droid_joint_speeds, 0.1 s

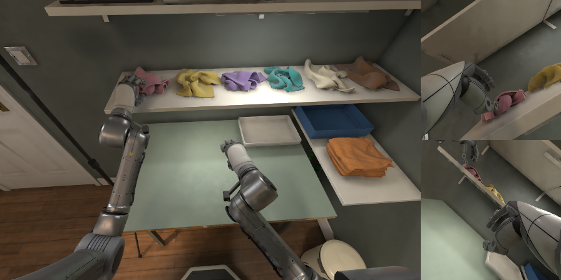R joints -5 13 -38 122 -30 -48 32, 531 -94 1053, 57 7 -82, 79 24 56, 32, tips 15 26 134, 25 75 135, 6 75 136, -11 76 131. L joints 18 8 -6 99 -13 -13 22, 760 229 1207, 90 -12 -42, -42 6 -91, 32, tips 15 -26 134, 25 -75 135, 6 -75 135, -12 -75 131. Torso joints 928. Base. Camera 132 -4 1623, 65 -4 -76, -6 -100 0

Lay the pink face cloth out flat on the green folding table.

[0.00, 0.00, 0.00, 0.00, 0.00, 0.00, 0.00, 0.69, 0.000, 0.000, 0.000, 0.000, 0.000, 0.000, 0.000, 0.000, 0.000, 0.000, 0.000, 0.000, 0.08, -0.04, 0.03, -0.13, 0.00, 0.05, -0.02, 0.69, 0.000, 0.000, 0.000, 0.000, 0.000, 0.000, 0.000, 0.000, 0.000, 0.000, 0.000, 0.000, 0.000, 0.000, 0.000, 0.00]
